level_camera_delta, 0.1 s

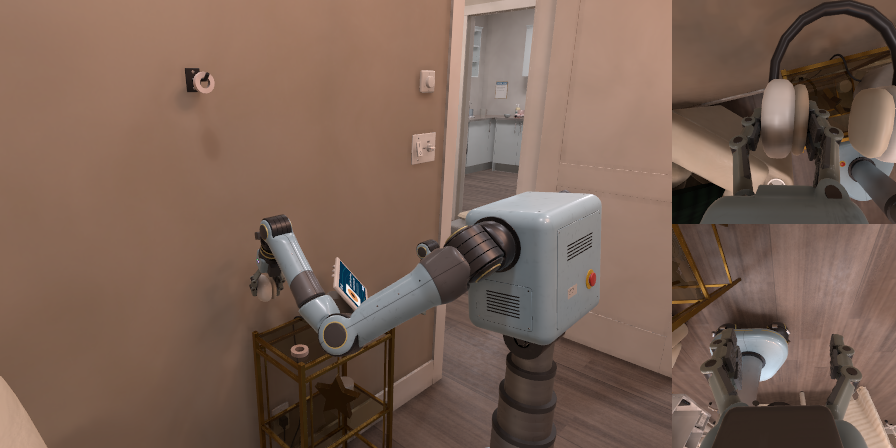R 349 810 1580, 8 99 -9, 74 0 67, 104. L -210 559 1212, -23 91 35, 89 5 45, 50. Camera 1451, 0 29 96, 100 1 0

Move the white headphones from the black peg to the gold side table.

R500500500 L504547514499493494488
